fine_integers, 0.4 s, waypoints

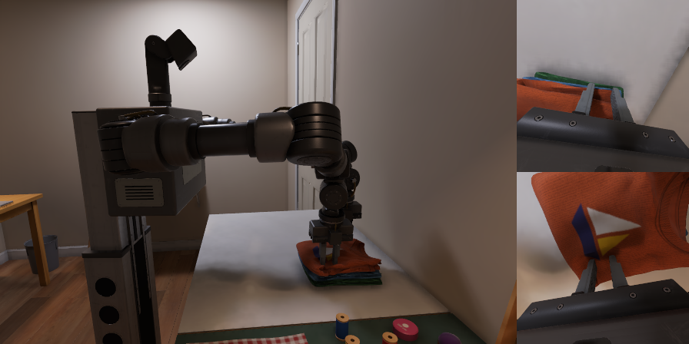R 529 -86 67, -1 12 -99, 99 10 0, 24. L 607 74 68, 0 3 -100, 99 10 0, 31. Base. Camera 361 -848 468, -3 98 -18, 100 3 -2
52945,-8607,6710,-20432,-22684,-1205,2407,60678,7389,6842,-20871,-23174,-343,3053,0,0,0

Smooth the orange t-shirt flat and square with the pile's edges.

52968,-8608,6523,-20434,-22671,-1222,2411,60896,7185,6102,-20868,-23170,-339,3053,-14,0,0
